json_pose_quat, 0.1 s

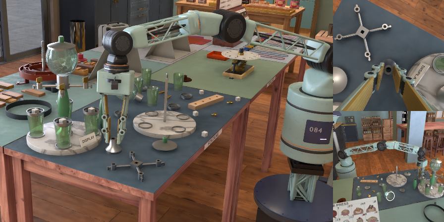R 744 -872 58, 14 0 -99, 0 -100 0, 29. Camera 2210 -547 738, -93 -9 -36, -11 99 5
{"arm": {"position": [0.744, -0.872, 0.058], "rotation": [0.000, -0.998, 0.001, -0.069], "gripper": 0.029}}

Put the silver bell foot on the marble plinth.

{"arm": {"position": [0.742, -0.871, 0.069], "rotation": [-0.001, -0.998, 0.001, -0.069], "gripper": 0.027}}
